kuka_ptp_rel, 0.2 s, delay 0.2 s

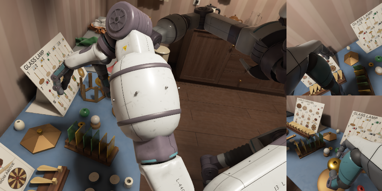R joints 113 69 -92 120 78 -41 46, 658 -189 936, -13 40 -91, 96 28 -1, 27, tips 25 26 134, 25 91 135, 8 56 79. L joints 95 31 -40 109 44 -108 46, 769 126 1112, 0 0 -100, -100 0 0, 119, tips 22 14 152, 30 -130 154, 6 -130 154. Torso joints 408. Base. Camera 618 588 1481, -4 -79 -61, -99 -6 14

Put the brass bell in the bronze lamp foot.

R: PTP_REL {A1 -1.43, A2 -0.21, A3 -0.37, A4 -0.50, A5 -1.26, A6 1.24, A7 0.02}
R: GRIP(11.7)
L: PTP_REL {A1 0.01, A2 -0.04, A3 -0.04, A4 -0.12, A5 -0.03, A6 0.05, A7 -0.04}
